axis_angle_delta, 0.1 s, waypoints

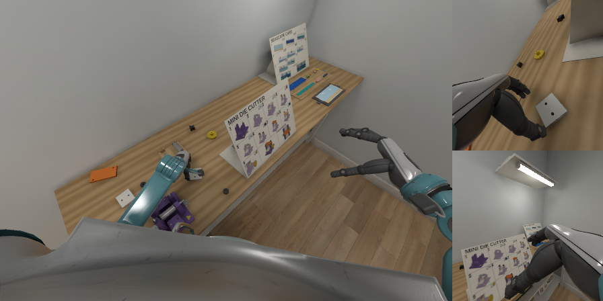R 367 -245 1210, 41 65 -64, 91 -22 35, 96, tips 15 -12 123, 21 106 124, 4 106 125. L 407 228 925, 0 0 -100, -96 -29 0, 77, tips 15 -1 124, 23 -93 125, 7 -93 125. Base. Camera 92 11 1552, 57 9 -82, 15 -99 0

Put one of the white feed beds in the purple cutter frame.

right position: 0.0 0.0 0.0
left position: 0.5 -1.1 -3.7; rotation: -0.01 -0.20 -0.98 0.9; gripper: 7.7; thumb: -0.1 0.1 0.0; index: 0.0 0.0 0.0; middle: 0.0 0.0 0.0
base: 0.0 0.0 0.0
